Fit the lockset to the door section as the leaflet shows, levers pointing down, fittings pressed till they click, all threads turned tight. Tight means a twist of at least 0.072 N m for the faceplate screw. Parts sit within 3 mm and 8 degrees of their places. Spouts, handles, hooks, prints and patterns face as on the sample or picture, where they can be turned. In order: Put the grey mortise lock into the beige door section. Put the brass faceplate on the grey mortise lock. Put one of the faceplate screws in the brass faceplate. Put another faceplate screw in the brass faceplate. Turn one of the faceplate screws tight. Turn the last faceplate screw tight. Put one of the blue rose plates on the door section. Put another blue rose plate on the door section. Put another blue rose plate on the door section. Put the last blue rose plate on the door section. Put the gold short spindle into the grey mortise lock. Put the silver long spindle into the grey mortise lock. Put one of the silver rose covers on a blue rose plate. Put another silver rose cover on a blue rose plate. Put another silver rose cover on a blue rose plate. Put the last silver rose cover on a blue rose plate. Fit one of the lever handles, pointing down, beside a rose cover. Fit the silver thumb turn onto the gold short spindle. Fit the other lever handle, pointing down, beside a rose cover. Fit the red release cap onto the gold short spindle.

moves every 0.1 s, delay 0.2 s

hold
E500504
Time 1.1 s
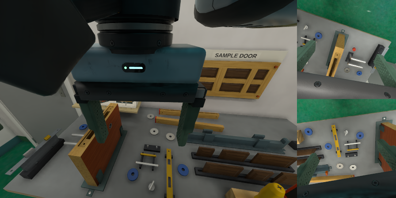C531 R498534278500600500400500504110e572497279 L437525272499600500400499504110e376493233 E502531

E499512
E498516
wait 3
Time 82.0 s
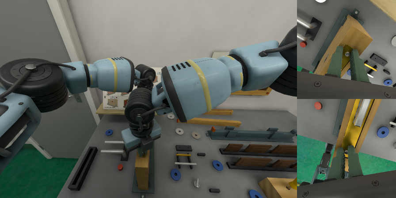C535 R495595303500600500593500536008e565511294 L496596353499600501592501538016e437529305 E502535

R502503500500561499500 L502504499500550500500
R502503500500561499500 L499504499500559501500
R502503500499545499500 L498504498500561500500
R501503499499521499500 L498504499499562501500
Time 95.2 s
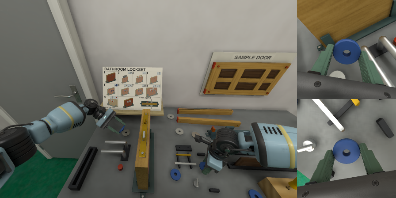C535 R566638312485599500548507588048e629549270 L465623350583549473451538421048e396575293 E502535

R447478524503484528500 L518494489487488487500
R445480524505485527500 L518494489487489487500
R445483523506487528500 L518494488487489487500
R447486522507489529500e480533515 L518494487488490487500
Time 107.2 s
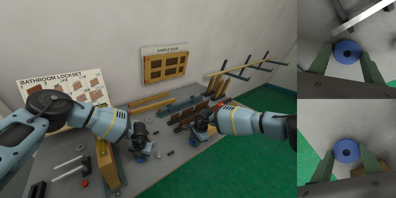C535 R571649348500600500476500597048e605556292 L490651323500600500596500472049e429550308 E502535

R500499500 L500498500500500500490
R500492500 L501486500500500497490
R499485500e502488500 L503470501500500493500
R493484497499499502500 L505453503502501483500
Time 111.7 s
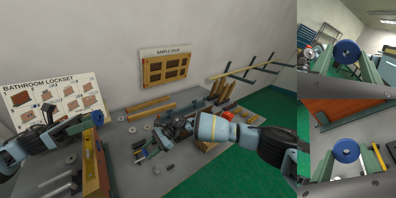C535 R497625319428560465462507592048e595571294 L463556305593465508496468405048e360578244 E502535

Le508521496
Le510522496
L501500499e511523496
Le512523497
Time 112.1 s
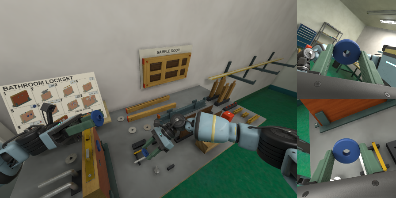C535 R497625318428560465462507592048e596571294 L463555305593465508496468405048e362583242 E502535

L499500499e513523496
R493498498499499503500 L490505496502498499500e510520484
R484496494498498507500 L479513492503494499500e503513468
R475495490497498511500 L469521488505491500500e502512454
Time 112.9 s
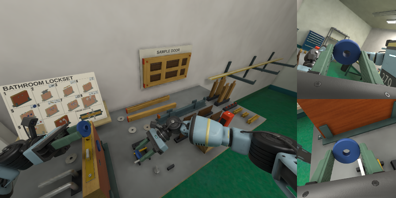C535 R487623315421547461458505591048e591578293 L451564301592465518509475404048e370600222 E502535

R461490485495498519500 L468547484508485509500
R464490487497498518500 L477553487507486512500
R470493489497499515500 L488559491506487516500
R477493492497499512500 L499559495504491518500
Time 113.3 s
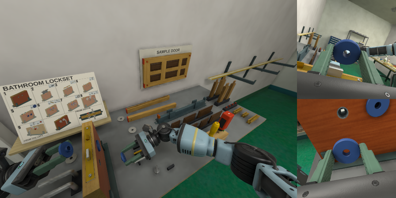C535 R469618308413517454453496588048e576594289 L434584293588472538536489407048e380604194 E502535

R484495494498499509500 L508556498502495518500e504499492
R490498497499500505500 L512547501501498516500
R496499499 L511534502500499512500
L508520502499500507500
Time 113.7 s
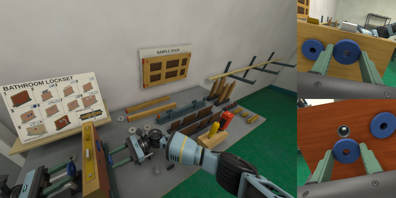C535 R460616305412502453453492588048e569599287 L434606291588489547547503412048e384605189 E502535

L504509500499500503500
hold
hold
hold
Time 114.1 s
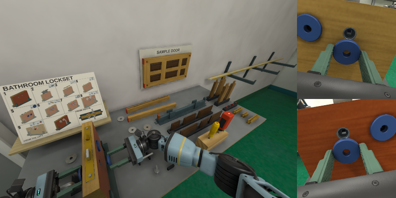C535 R459615305412500453453491588048e568600286 L437616292588500547547509412048e384605190 E502535

R496492496500500501500 L504490502500501500500
R492485493501500501500 L508482504500502499500
R492485494 L508483503
R494489495 L506488502
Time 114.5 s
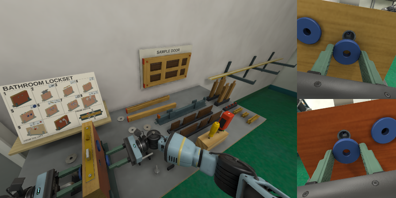C535 R458613304412500453453491588048e568600286 L438614292588500547546509412048e383604190 E502535

R495494496 L505493503
R494498496 L506497503
R493500497 L507500504
R492500496 L507500504
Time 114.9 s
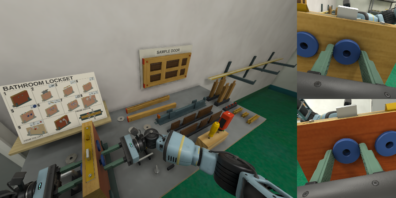C535 R455609302412500453453490588048e568599287 L441609294589499546546508412048e381603192 E502535

L505500503
hold
hold
R490500494 L508500504
R485500491 L512500506
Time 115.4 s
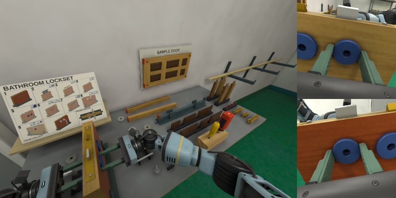C535 R454609301412500453454490588048e567599287 L442609295589499546546508412048e381604194 E502535

R482500490 L514500508
R480500489 L516500509
hold
R500501502500500500500 L500501502500500500500
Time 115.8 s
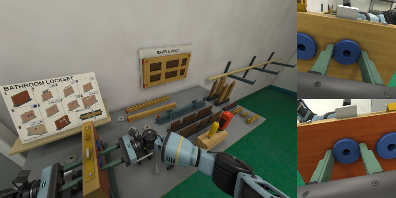C535 R453609302411500453454490588048e566599288 L442609295589499546546508412048e381604195 E502535

hold
hold
hold
hold
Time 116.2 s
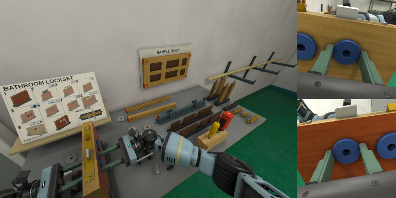C535 R453609301412500453454490588048e567599288 L443609295589499546546508412048e381604194 E502535

R501501503 L497501502
R503501504 L496500501
L495500501
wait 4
R504501504500500499520 L495500501500500500520
hold
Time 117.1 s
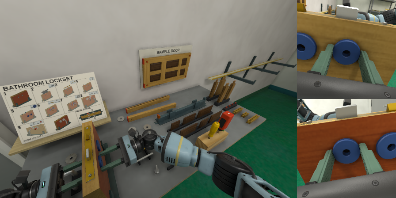C535 R453609301412500453454490588048e567599287 L443609294589499546546508412048e381604194 E502535

hold
R499500500 L498501500500500500500
hold
hold
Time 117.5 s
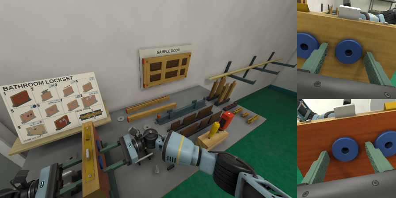C535 R454609302411501454454491588068e568599287 L441609295589500546546508412068e381604194 E502535

R504500502500500500468 L496498497500500500510
R512501507501500498500 L488496494499500499500
R519506513502500495500 L482484496498500495500
R524514519504500490500 L480464504496499489500
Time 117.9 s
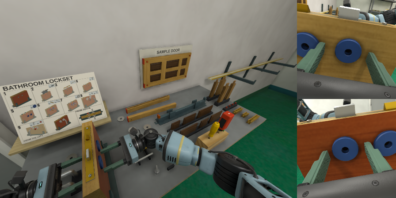C535 R455609303412501453454491588058e568599287 L440609294589499546546508412078e381604193 E502535

R528522525506500485500 L483449515494499485500
R530525529507501483500 L489443525494499483500
R531527530507501481500 L496443534495499483500e484499534
R532528530508501480500 L502446540495500483500
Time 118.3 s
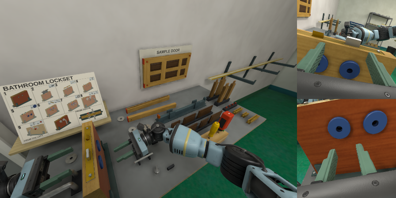C535 R466616312413519455452493588036e573593291 L432593297587488548547494412078e379602194 E502535

R532527530508501479500 L508452545494500484500
R532528530508501479500 L513459550494500486500
R531525528508501481500 L518466551495501489500
R526521524507500484500 L520473551495501491500
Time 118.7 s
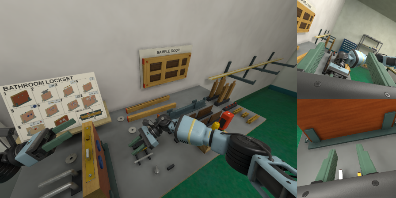C535 R480628325423549460453497588036e577583295 L434570315582471549543476413078e372601212 E502535

R521516519505500487500 L519480544495501493500
R515512514503500491500 L516487533496500496500
R509508508502500494500 L511494520498500498500
L505498508
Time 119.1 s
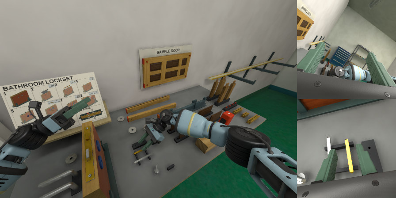C535 R491636335435568466453500588036e575577298 L442559335580464549537464414078e371601237 E502535

R500500501
L500501500
hold
hold
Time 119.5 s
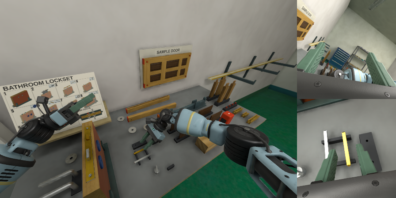C535 R492637336438571466453500588036e574576299 L444558338579464549536463414078e373600243 E502535

L500500500
R500500499
hold
hold
hold
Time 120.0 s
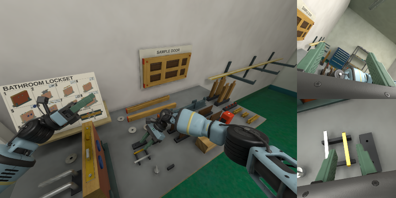C535 R492637336438571466453500588036e574576299 L444558339579464549537463415078e373600243 E502535

R505506502500500500487
R510512503
R512516504500501500500
R511516505
R507514503
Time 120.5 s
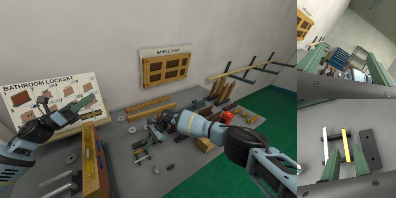C535 R494640337438571466453500588023e574577298 L444558339579464549537463415078e373600243 E502535

R502510501
R500507500
R500504499500500500477
hold
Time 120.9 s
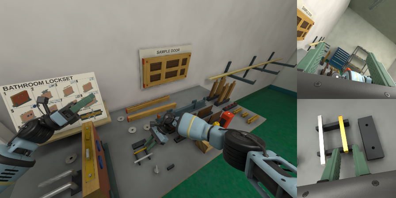C535 R498646338437571467453500589023e573581297 L444558339579464549537463415078e373600243 E502535

R500500500
hold
R499499500
R498489498e506490503
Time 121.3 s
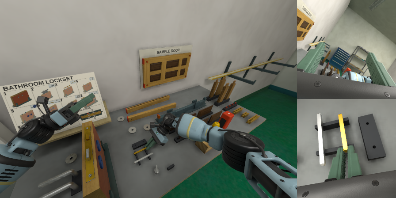C535 R498647338437571467453500589007e573581297 L444558339579464549537463415078e373600243 E502535

R496476495
R487466486
R477460475500500500500
R471457467
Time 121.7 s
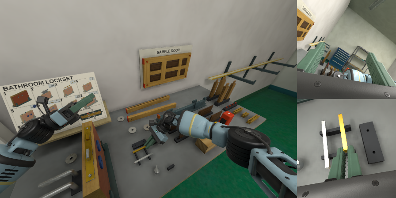C535 R496640336438571467454500589007e575577298 L444558339579464549537463415078e373600243 E502535

R468456464
R469458465
R471461468499499501500
R478471475e494481504
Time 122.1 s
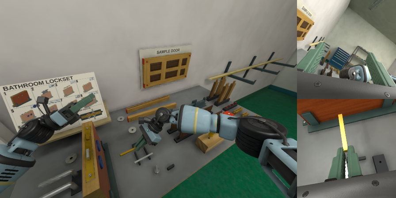C535 R482619320438571468454500589007e580564300 L444558339579464549536463414078e373600243 E502535

R486481483
R493490492
hold
hold
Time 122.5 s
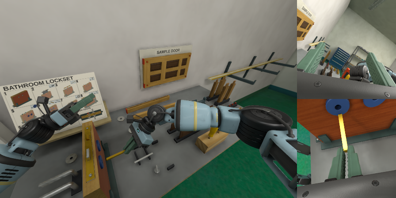C535 R475611313438571467453500588007e579559302 L444558339579464549537463415078e373600243 E502535

R500500500
R499500499
R496499497500499501500
R493499495
R491499494
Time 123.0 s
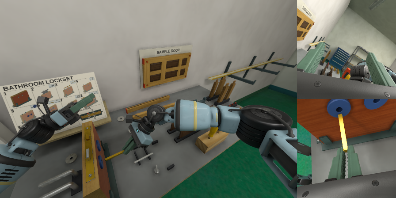C535 R474610312438571467453500588007e578558302 L444558339579464549537463415078e373600243 E502535

R492500495
R492500496
R492500495
hold
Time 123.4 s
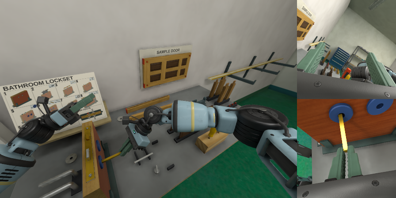C535 R471610310437570466453500588007e576558302 L444558339579464549537463415078e373600243 E502535

hold
hold
R492500495
R484499491
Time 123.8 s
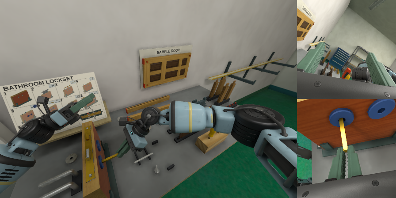C535 R469610309437570466453500588007e575558302 L444558339579464549537463415078e373600243 E502535

R479499488
R479500487500499501500
R481500488
R485500490
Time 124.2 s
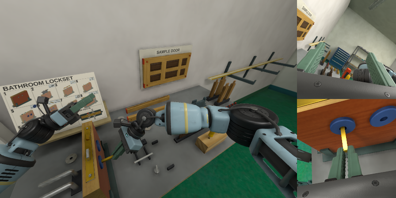C535 R463610306437570467453500588007e570558303 L444558339579464549537463415078e373600243 E502535

R491500493
R497500496
hold
hold
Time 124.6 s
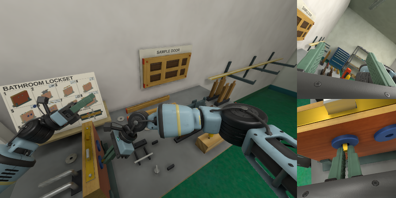C535 R457610303437570467453499588007e565558303 L444558339579464549537463415078e373600243 E502535

R500500497500499500519
hold
hold
hold
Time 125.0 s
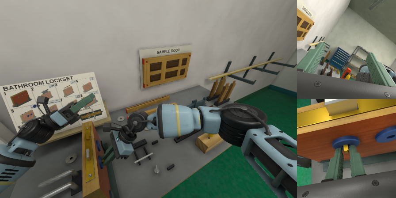C535 R457610302437570467452499588021e565558303 L444558339579464549537463415078e373600243 E502535

R503497503 L504503507497500501500
R507492506 L512507520493499501500
R510490508500500500510 L521514532489499503500
R510493507 L528523538485500506500
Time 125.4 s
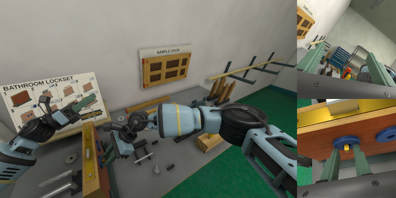C535 R458609304437570467452499588026e566558303 L447559343579467551537459417078e373598247 E502535

R511498507 L531532540481501509500e500471540
R513507508 L532540537479501512500e504470542
R517515510 L532547532478502516500e508470541
R524521513 L530553527477503520500e513473540
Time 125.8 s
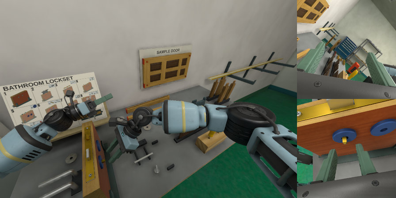C535 R463608307437570466452499588036e570558303 L461572359583491555542444428078e374588264 E502535

R528522515500500499500 L525554522477503523500e518474539
R530525516 L520556517477503525500e521474538
R530525517 L515553513478502527500e526475537
R530526517 L511552510479501527500e531480535
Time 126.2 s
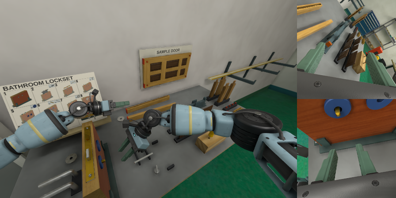C535 R473616312437570466452500588036e575562302 L471592368582530549556439443078e378580276 E502535

R529525517 L508548507481501527500
R528526516 L504548504481501528500
R525524515 L501545503482500528500
R521521512500501499500e506507496 L498543502483499529500
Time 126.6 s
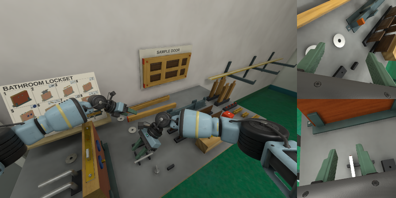C535 R486627319437570466452500588036e582569299 L475615372561572531577452459078e392571291 E502535

R517517509 L496541500484499529500
R513512508 L494536499486499527500
R509509505 L493531499488499524500
R504504502 L494522499491499519500
